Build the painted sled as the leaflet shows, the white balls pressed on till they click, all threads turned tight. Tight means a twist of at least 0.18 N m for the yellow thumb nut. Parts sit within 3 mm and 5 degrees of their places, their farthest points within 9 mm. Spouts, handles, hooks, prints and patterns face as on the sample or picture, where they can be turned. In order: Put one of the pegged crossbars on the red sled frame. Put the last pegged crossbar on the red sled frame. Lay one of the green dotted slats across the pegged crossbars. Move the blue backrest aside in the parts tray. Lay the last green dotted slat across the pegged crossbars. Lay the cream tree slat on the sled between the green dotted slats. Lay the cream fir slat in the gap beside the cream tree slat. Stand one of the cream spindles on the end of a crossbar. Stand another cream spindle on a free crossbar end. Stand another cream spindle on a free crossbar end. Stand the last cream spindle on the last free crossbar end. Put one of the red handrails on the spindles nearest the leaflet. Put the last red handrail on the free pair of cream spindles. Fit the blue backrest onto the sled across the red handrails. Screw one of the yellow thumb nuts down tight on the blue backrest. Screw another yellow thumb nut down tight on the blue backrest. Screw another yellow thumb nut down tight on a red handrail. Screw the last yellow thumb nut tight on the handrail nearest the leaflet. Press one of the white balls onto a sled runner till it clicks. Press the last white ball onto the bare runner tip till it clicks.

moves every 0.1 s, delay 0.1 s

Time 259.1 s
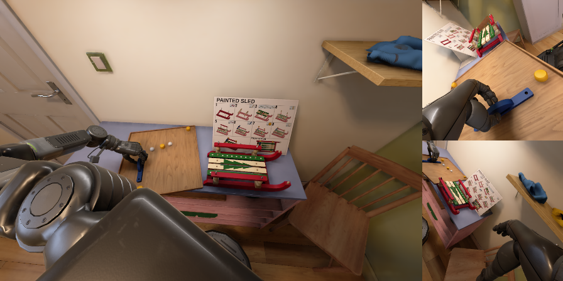C549 R648562273500600500464500593096t515488623i521606624m504606625r487607622l472604602e629562201 L405654347500600500402500481021t515471624i523436625m506435625r490460566l479461560e376563283 E534549

hold
hold
L501500500t500495500i500504500m500505500
hold
Li500505500m500505500
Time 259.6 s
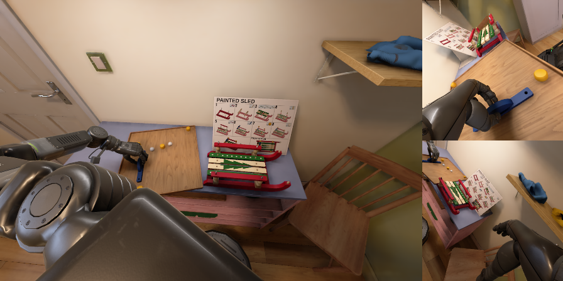C549 R648562273500600500464500593096t515488623i521606624m504606625r487607622l472604602e629562201 L405654347500600500402500481017t515469624i523437625m506437625r490460566l479461560e376563283 E534549

L500498500t500496500i500505500m500505500
Lt500496500i500505500m500505500
Lt500501500i500505500m500503500
Lt501496498i500502499m500502498r500500499l500500499
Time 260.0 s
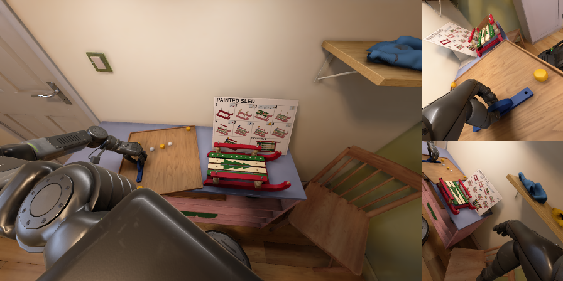C549 R648562273500600500464500593096t515488623i521606624m504606625r487607622l472604602e629562201 L405654347500600500402500481010t515467625i524442626m507442626r490460566l479461560e376563283 E534549

Lt501490496i499503498m499503497r500500497l501500497
Lt502484495i499503498m499504497
Lt501487496i499505498r500500497
L501500500m500505498r500500497l501500497
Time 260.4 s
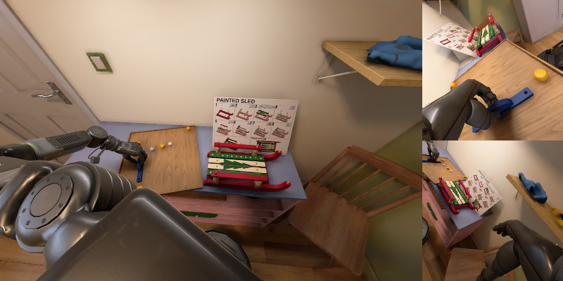C549 R648562273500600500464500593096t515488623i521606624m504606625r487607622l472604602e629562201 L405654347500600500402500481009t515465624i524442625m506442625r490460564l479461558e376563283 E534549

Lt501489497m500506498r500500497
Lr500500497
Lr500500497l500500498
hold
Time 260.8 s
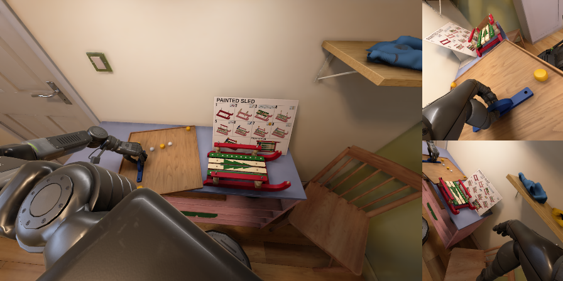C549 R648562273500600500464500593096t515488623i521606624m504606625r487607622l472604602e629562201 L405654347500600500402500481009t515465624i524442625m506442625r490460560l479461555e376563283 E534549

Lr500499497l500500498
L501498500
L504490500
L509481500r499499499l500499499
L522474499500501500500
